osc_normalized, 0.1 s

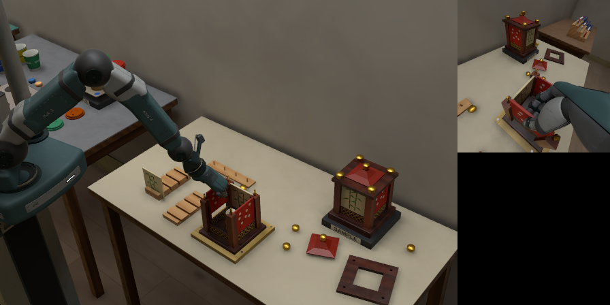R 444 427 163, -30 39 -87, 95 1 -32, 3, tips 16 37 125, 24 55 125, 7 55 125. Base. Camera 1328 -723 1361, -47 66 -59, 84 54 -7

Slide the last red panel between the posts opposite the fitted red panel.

[-0.002, -0.002, -0.044, 0.000, 0.000, 0.000, 1.00, 0.000, 0.000, 0.000, 0.000, 0.000, 0.000, 0.000, 0.000, 0.000, 0.000, 0.000, 0.000]
